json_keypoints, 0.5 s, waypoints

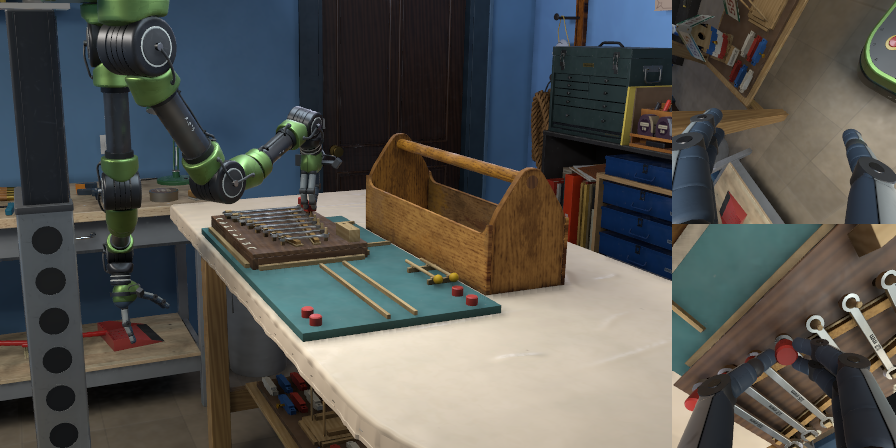R 576 123 1065, -3 -4 -100, -58 -81 5, 15, tips 0 -16 145, 12 17 146, -12 15 146. L 161 452 664, 54 2 -84, -74 -47 -49, 126, tips 0 75 145, 12 -74 147, -12 -74 147. Base. Camera -150 -1919 1528, 35 91 -23, 93 -36 0
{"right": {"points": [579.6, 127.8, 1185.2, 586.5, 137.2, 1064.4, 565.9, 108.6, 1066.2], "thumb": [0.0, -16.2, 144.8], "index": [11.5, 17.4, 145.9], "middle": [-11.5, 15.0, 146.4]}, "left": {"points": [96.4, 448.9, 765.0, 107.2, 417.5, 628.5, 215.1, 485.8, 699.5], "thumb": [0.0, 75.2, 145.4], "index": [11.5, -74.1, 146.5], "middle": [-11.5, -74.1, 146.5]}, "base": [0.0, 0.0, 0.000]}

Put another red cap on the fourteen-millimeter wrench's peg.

{"right": {"points": [578.8, 127.8, 1175.2, 586.2, 138.0, 1054.4, 564.4, 107.8, 1056.3], "thumb": [0.0, -18.2, 144.6], "index": [11.5, 18.9, 146.1], "middle": [-11.5, 16.9, 146.3]}, "left": {"points": [96.1, 448.4, 765.3, 106.9, 417.1, 628.8, 214.8, 485.3, 699.8]}, "base": [-0.3, 0.1, 0.000]}
